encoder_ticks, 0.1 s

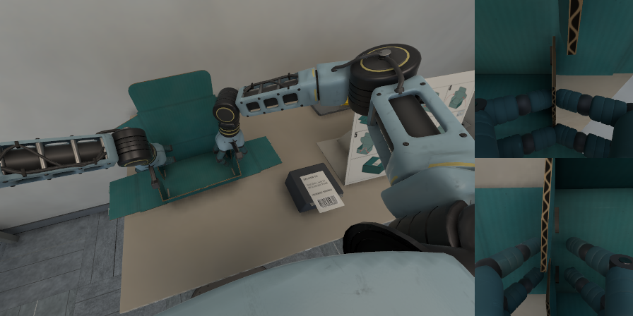R joints 95 32 -116 93 93 -67 -31, 485 -133 37, 0 0 -100, -1 100 0, 22, tips 18 -18 131, 19 20 131, -19 19 131, -19 -19 131. L joints 99 30 -119 105 58 -60 0, 536 98 64, 49 1 -87, -1 100 0, 0, tips 19 7 109, 19 -7 109, -19 -4 104, -19 6 107. Torso joints 676. Base. Head -20 54. Camera 122 -25 566, 54 -20 -82, -34 -94 0
3133,2414,734,3111,3110,1285,1695,22,18,-18,131,19,20,131,-19,19,131,-19,-19,131,3173,2389,691,3248,2708,1367,2045,0,19,7,109,19,-7,109,-19,-4,104,-19,6,107,676,0,0,2048,1821,2668

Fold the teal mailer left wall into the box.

3132,2414,734,3110,3110,1286,1695,13,18,-13,131,19,15,131,-19,14,131,-19,-14,131,3169,2387,690,3242,2712,1370,2041,0,19,1,104,19,2,101,-19,-1,106,-19,-1,102,676,0,0,2048,1820,2667
